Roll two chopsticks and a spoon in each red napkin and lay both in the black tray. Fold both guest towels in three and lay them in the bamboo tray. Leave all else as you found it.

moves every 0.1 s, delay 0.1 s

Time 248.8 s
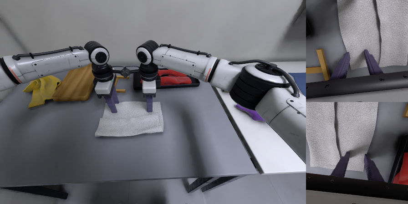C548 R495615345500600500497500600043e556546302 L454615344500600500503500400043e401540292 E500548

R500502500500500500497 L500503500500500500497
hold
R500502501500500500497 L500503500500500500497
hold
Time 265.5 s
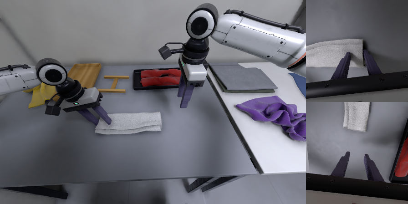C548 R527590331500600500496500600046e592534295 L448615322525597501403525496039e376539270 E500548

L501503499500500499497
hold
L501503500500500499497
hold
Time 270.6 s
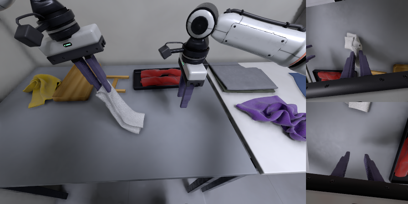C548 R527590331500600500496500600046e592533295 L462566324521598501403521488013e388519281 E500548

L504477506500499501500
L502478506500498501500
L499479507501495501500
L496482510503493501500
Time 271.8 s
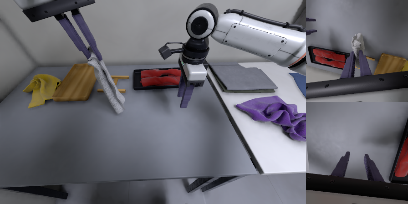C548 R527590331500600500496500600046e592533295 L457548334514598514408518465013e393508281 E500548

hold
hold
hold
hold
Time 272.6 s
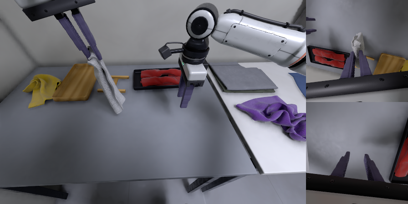C548 R527590331500600500496500600046e592533295 L457548335513598514408517465013e393508281 E500548

hold
hold
hold
hold
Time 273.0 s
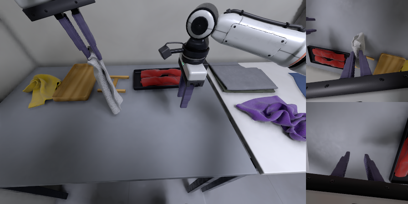C548 R527590331500600500496500600046e592533295 L457548335513598514408517465013e393508281 E500548

hold
hold
L498500502501498499500
L494499505502496499500
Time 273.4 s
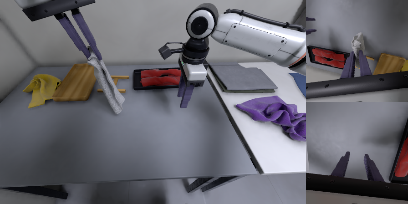C548 R527590331500600500496500600046e592533295 L457548335513598515408518464013e393508281 E500548

L488497510503493499500
L483495515505490498500
L478495519507488498500
L476494521508486498500
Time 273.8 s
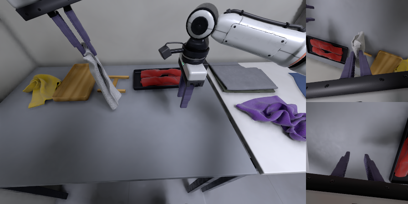C548 R527590331500600500496500600046e592533295 L450546341513596524415523453013e389509278 E500548

L475494522508485498500
L474493522508485497500e490500490
L474493522508486497500
L474493522508486498500
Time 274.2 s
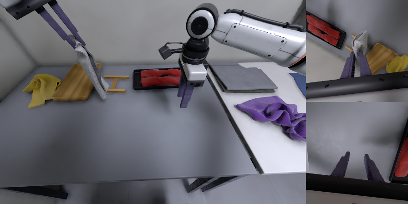C548 R527590331500600500496500600046e592533295 L438543351510592538428533439013e385510274 E500548

L474494522508485498500
L474495523508485497500
L475496524508486496500
L475497526507487495500
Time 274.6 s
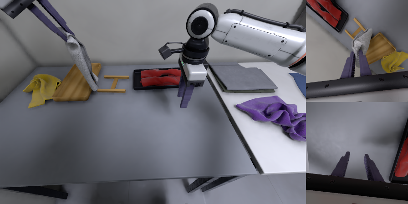C548 R527590331500600500496500600046e592533295 L427541361505587550444544429013e382512272 E500548

L476499528507488494500
L477500530508489494500e497504498
L477501531508489494500
L477500530508489494500
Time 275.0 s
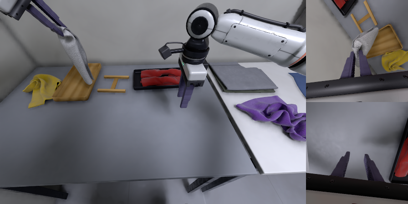C548 R527590331500600500496500600046e592533295 L416541374503581559462556426013e382514272 E500548

L477501531508489494500
L477501531508490493500
L477501530508490493500
L478501530509489494500
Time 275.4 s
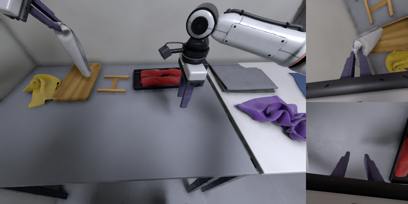C548 R527590331500600500496500600046e592533295 L407541386501574567478565428013e382517274 E500548

L481501529508490494500
L483502527507492495500
L487503525506494496500
L491503524505496497500e509503508
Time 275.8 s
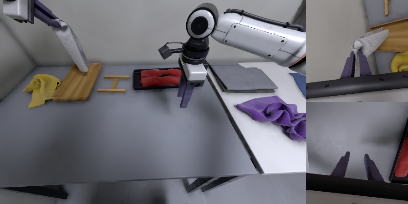C548 R527590331500600500496500600046e592533295 L399542398498567574493574433013e385520278 E500548

L494503522505498498500e509502509
L495504521505498498500e509504509
L495505521505498498500
L495504521504498498500
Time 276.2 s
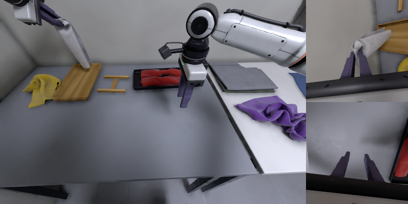C548 R527590331500600500496500600046e592533295 L396544408497562578498578438013e389521282 E500548

L496504519504498498500
L497503516504498499500
L497502512
L498501507
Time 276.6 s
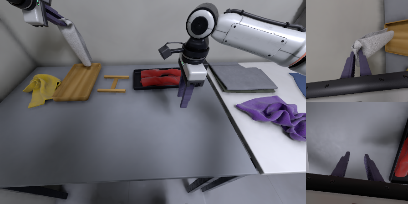C548 R527590331500600500496500600046e592533295 L394546416497558581501581442013e395523287 E500548

L500500503501500499500
hold
hold
hold
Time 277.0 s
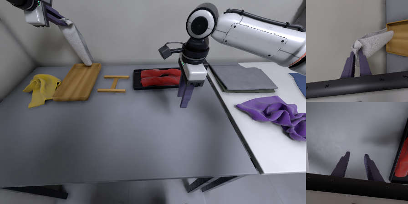C548 R527590331500600500496500600046e592533295 L394546417497557582502582443013e397524289 E500548

hold
hold
hold
hold
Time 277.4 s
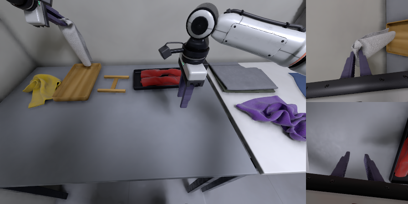C548 R527590331500600500496500600046e592533295 L394546417497557582502582443013e397524289 E500548

hold
hold
hold
hold
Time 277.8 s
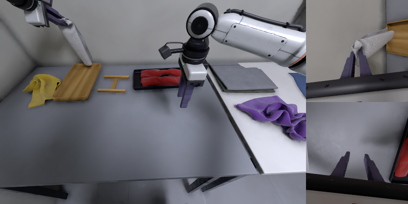C548 R527590331500600500496500600046e592533295 L394546417497557582502582443013e397524288 E500548

hold
hold
hold
hold
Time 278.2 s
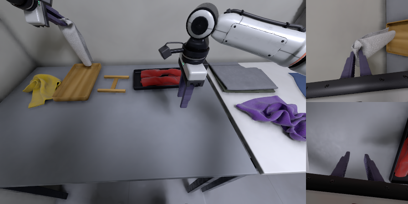C548 R527590331500600500496500600046e592533295 L394546417497557582502582443013e397524288 E500548

hold
hold
L500500501
L500500501501498500500
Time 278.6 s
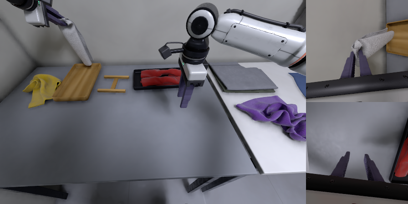C548 R527590331500600500496500600046e592533295 L394546417497557582502582443013e397524289 E500548

L500501502501496500500
L500502504502493501500
L500502506502490501500
L500504507502487500500
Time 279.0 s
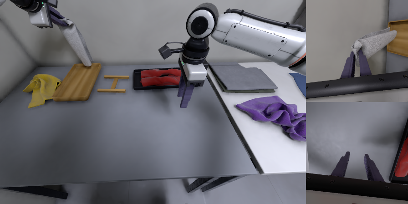C548 R527590331500600500496500600046e592533295 L394547419488556582507583445013e398524290 E500548

L499504507503484500500
L500505507503484501500
L500504507503485501500
L500505505502487501500
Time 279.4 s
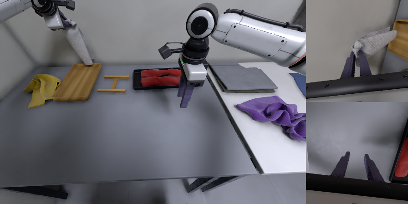C548 R527590331500600500496500600046e592533295 L394549422469552580518585451013e407524294 E500548

L500506503501489500500
L499509501500494499500
L500511499498498499500
L500512497497500499500
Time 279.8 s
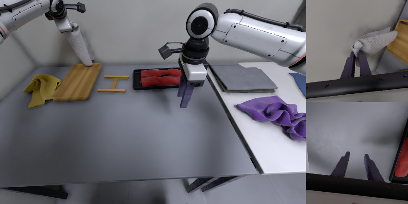C548 R527590331500600500496500600046e592533295 L394552423462552576524585454013e412525297 E500548

L501511496497501498500
L499510493497502498500
L500510491498502499500e483498493
L500511489498502499500
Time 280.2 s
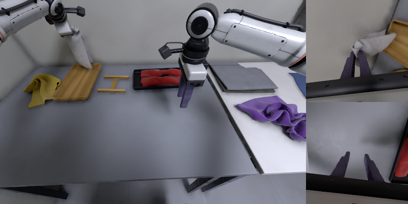C548 R527590331500600500496500600046e592533295 L394557420464556575524583449013e411526296 E500548

L501510488498502499500
L500510487498502499500
L500510487497503499500
L500510487497503499500
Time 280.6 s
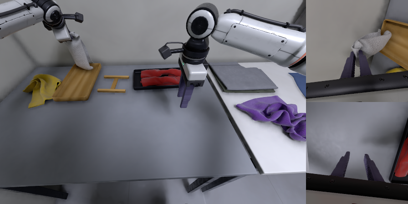C548 R527590331500600500496500600046e592533295 L394562414468559574523581446013e400526291 E500548

L501510487498502498500
L501511487498502499497
L501511488497503499500
L500511488497503499500
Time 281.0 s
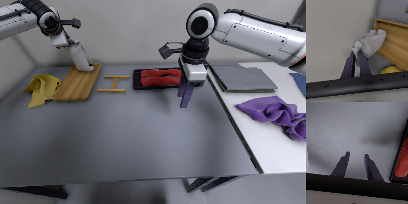C548 R527590331500600500496500600046e592533295 L394567409471562573522578442012e394527287 E500548

L500510488497503499500
L501510488497503499500
L501511488497503499500
L500511488497503499500
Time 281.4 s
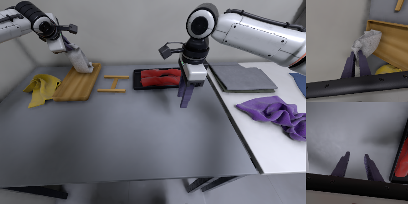C548 R527590331500600500496500600046e592533295 L395571403475565572521576438012e389528283 E500548

L500511488497503498500
L501510489497502498500
L501509491497502499500e495498495
L501507493498502500500
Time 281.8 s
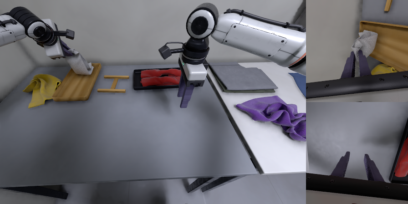C548 R527590331500600500496500600046e592533295 L395576398479569570520573434012e385529280 E500548

L500503496499501500500
L499502498499501500500
hold
L500500500
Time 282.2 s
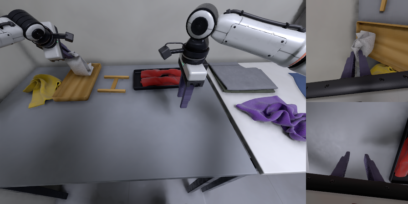C548 R527590331500600500496500600046e592533295 L395577397480569569519572433012e384529279 E500548

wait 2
L500501499
L500503497499501500500
L500506494498502499500
L501509491497503499500
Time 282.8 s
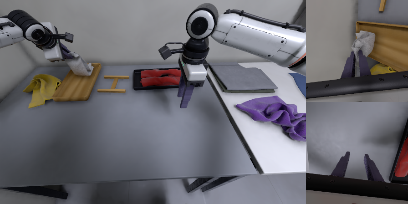C548 R527590331500600500496500600046e592533295 L395578397481570569519572433011e384529279 E500548

L501512489496503499500
L500514488495504499500
L500514487495504499500
L500513487495504499500
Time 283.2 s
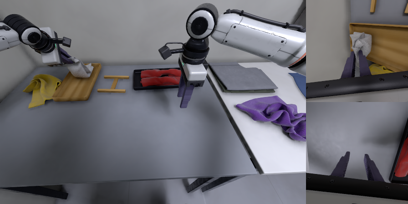C548 R527590331500600500496500600046e592533295 L395583392486574565516567427011e381530276 E500548

L501513487495504499500
L501514488495504499500
L500514488495504499500
L500513488494504499500
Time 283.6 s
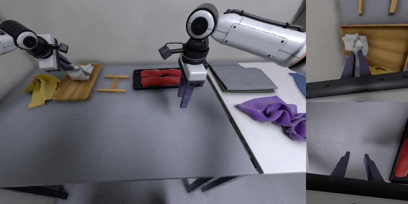C548 R527590331500600500496500600046e592533295 L395589386490579560512561422011e379532273 E500548

L501512489494503499500
L501512489494503499500
L500513489494503500500
L500513489493503500500
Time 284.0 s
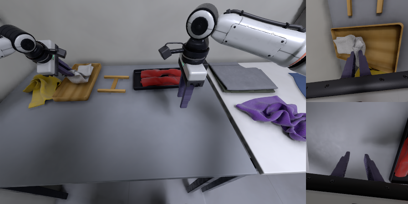C548 R527590331500600500496500600046e592533295 L396594382494584554509555417011e378533273 E500548

L500512489493503499500
L501511490494502499500
L500511491495502500500
L501511493495502500500
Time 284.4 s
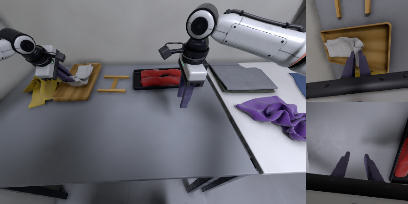C548 R527590331500600500496500600046e592533295 L396600376497589546506546411011e379534273 E500548

L500511493494501499500e504499504
L500510493494501499500
L500508494495502500500
L500508495496501500500
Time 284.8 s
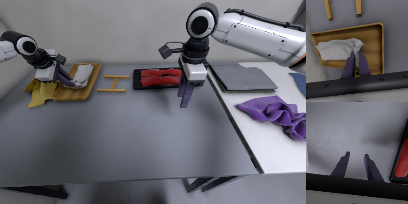C548 R527589331500600500496500600046e592533295 L396604373499592538504538408011e380534275 E500548

L500506496497500500500
L500503498498500500500
hold
hold
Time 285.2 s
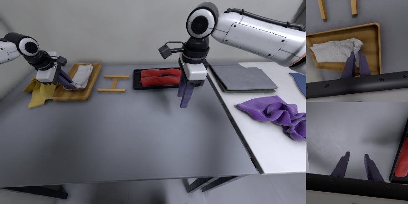C548 R527589331500600500496500600046e592533295 L396606372499594535504535406011e381534276 E500548

L500500499499500500529
hold
L501500499498500500500
L500500498497500500500
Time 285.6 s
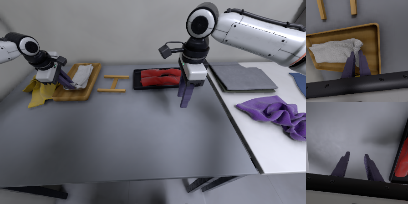C548 R527589331500600500496500600046e592533295 L396607372499594533504533406021e381534276 E500548

L500500497496500500500
L500500496496500500500
L500500497496500500500
L500499496496500500520
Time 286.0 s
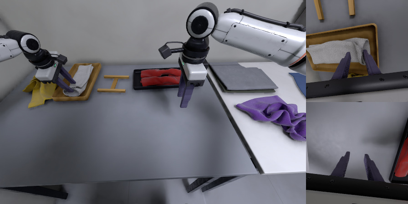C548 R527589331500600500496500600046e592533295 L396607370499596528504528404040e383534278 E500548

L500498496
L500498495499500500500
L500498495499500500500
L500496495
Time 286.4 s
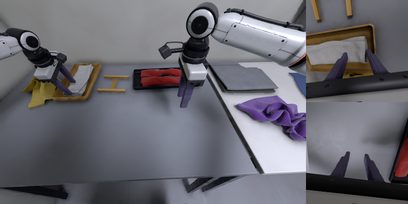C548 R527589331500600500496500600046e592533295 L396606369499597525504525403060e383534278 E500548

L499493494499499500500
L497489494498498499500
L495484494498496499500
L493480493497495499500
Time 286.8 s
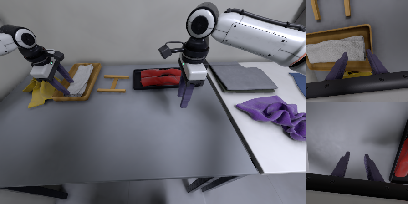C548 R527589331500600500496500600046e592533295 L395602366499597523506523403060e381532277 E500548

L492476492496494499500
L492475492496493498500
L493477493496494498500e503486502
L493481494496495499500e504488503
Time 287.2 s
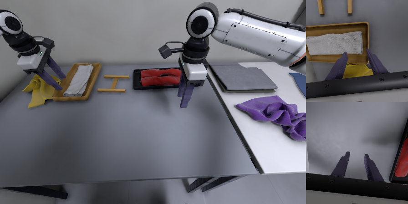C548 R527589331500600500496500600046e592533295 L392593363499598519515518403060e381529276 E500548

L496486496497496500500
L498492498
L499496499499499500500
hold
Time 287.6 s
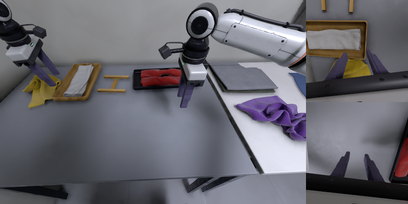C548 R527590331500600500496500600046e592533295 L390587361499599514520514403060e382525277 E500548

hold
hold
L496501499500499500486
L491502498499498500500
L484504496498496500500
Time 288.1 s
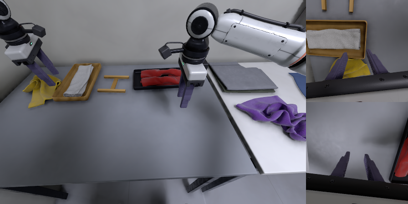C548 R527590331500600500496500600046e592533295 L389586361499599514522513403060e382525277 E500548

L477506493497495500500
L470508491496493499500
L467509490496492499500
L467509490496492500500
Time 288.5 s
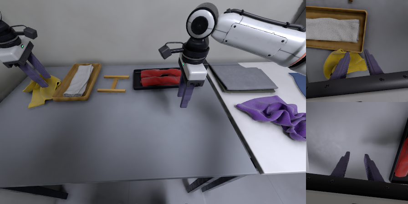C548 R527590331500600500496500600046e592533295 L379589358499600509529509405046e382527277 E500548

L468509490496493500500
L471511492496494500500
L474512494497495500500
L479514495
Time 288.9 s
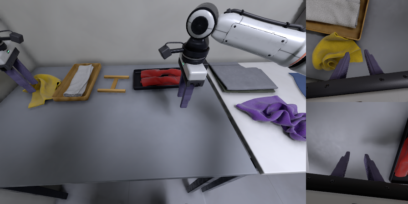C548 R527590331500600500496500600046e592533295 L365593354500600503540503408046e384529279 E500548

L482516496
L484516498
L487513499
L492509499
